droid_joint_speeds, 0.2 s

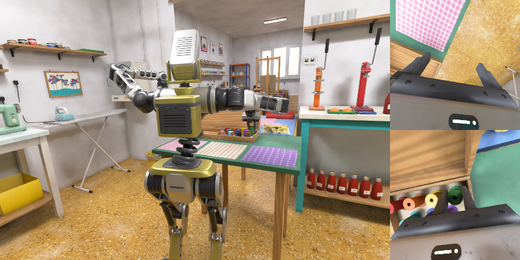R joints 72 50 -76 86 -121 73 51, 580 -308 63, 41 -10 -91, -22 -98 1, 31. L joints -34 130 42 104 121 -83 38, 413 280 243, 0 0 -100, 0 100 0, 110. Torso joints 365. Base. Camera -854 -284 399, 94 26 -23, 26 -97 -5

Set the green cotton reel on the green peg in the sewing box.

[-0.04, -0.01, -0.01, -0.02, -0.03, -0.05, 0.01, 0.77, 0.00, 0.00, 0.00, 0.00, 0.00, 0.00, 0.00, 0.00, 0.001, 0.000, 0.000, 0.00]
